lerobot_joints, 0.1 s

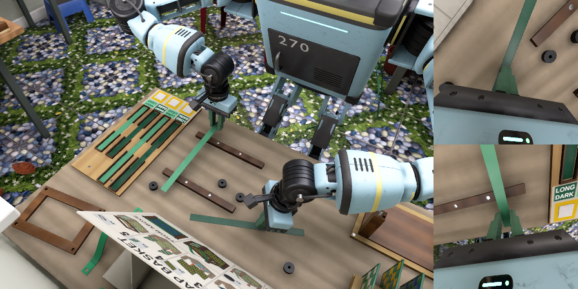R joints 106 48 -105 137 65 -80 93, 324 -177 45, 3 0 -100, -1 -100 0, 18. L joints 100 32 -94 95 72 -63 9, 531 93 15, 15 -23 -96, -84 -54 0, 0. Torso joints 403. Base. Camera 881 183 758, -53 -34 -78, -54 84 0
{"right_j1.pos": 105.8, "right_j2.pos": 47.5, "right_j3.pos": -105.5, "right_j4.pos": 137.1, "right_j5.pos": 65.3, "right_j6.pos": -79.8, "right_j7.pos": 93.4, "right_grip.pos": 16, "left_j1.pos": 99.9, "left_j2.pos": 31.7, "left_j3.pos": -94.1, "left_j4.pos": 94.9, "left_j5.pos": 71.6, "left_j6.pos": -62.8, "left_j7.pos": 8.7, "left_grip.pos": 0, "t1.pos": 402.6, "forward.pos": 0.0, "left.pos": 0.0, "turn_left.pos": 0.0}

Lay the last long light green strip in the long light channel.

{"right_j1.pos": 103.7, "right_j2.pos": 48.7, "right_j3.pos": -106.6, "right_j4.pos": 134.4, "right_j5.pos": 63.9, "right_j6.pos": -77.6, "right_j7.pos": 89.9, "right_grip.pos": 13, "left_j1.pos": 98.8, "left_j2.pos": 35.1, "left_j3.pos": -94.3, "left_j4.pos": 101.5, "left_j5.pos": 66.7, "left_j6.pos": -64.3, "left_j7.pos": 21.0, "left_grip.pos": 0, "t1.pos": 402.5, "forward.pos": -0.1, "left.pos": 0.0, "turn_left.pos": 0.0}
